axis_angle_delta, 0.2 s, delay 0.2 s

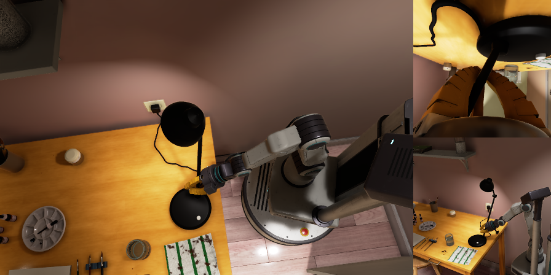R 492 213 819, 74 36 -57, -61 72 -33, 1. Camera 304 413 1910, 14 -36 -92, -97 -23 -6

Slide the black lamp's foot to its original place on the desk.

position: 0.1 0.3 0.0; rotation: -0.51 0.85 0.16 0.6; gripper: 0.1
